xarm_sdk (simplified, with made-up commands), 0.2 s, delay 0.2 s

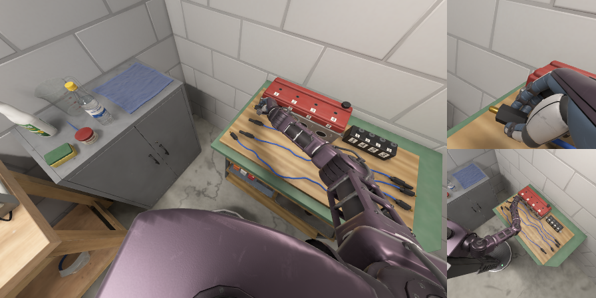R 669 -17 86, 34 47 -82, 94 -12 32, 16, tips 14 26 104, 20 54 106, 5 55 105, -8 34 49, -18 34 44. Base. Head 15 61. Camera 114 15 633, 46 13 -88, 26 -96 0
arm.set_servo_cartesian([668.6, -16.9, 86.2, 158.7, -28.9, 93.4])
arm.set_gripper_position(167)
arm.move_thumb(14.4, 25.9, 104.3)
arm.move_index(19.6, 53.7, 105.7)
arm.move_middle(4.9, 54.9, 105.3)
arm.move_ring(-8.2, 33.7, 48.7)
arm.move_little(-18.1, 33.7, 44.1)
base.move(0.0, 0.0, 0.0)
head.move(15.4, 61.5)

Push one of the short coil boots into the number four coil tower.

arm.set_servo_cartesian([645.9, -9.8, 185.9, 150.7, -24.5, 105.7])
arm.set_gripper_position(3)
arm.move_thumb(15.3, 45.8, 96.4)
arm.move_index(18.8, 42.4, 101.6)
arm.move_middle(4.9, 44.8, 101.3)
arm.move_ring(-8.2, 34.5, 47.9)
arm.move_little(-17.9, 34.6, 43.2)
